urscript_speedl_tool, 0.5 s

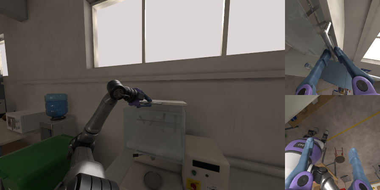R 445 88 -172, 0 100 0, 42 0 -91, 100. L 35 85 532, 70 36 62, 14 -92 38, 11. Camera 1472, 0 8 100, 100 0 0

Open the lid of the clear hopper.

speedl(in_tool([0.000, 0.000, 0.000, 0.00, 0.00, 0.00]), a=5) # right
rq_move(0) # right
speedl(in_tool([-0.017, 0.228, -0.031, -0.39, 0.03, 0.20]), a=5) # left
rq_move(255) # left
